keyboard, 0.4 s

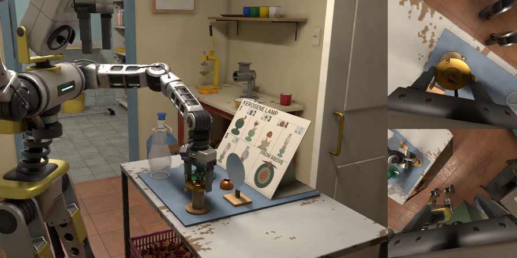R -221 72 946, 0 100 0, -15 0 -99, 110. L 19 519 1186, 0 100 0, -71 0 70, 79. Base. Camera 618, 0 27 96, 100 -1 0

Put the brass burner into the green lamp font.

L> r33 x11
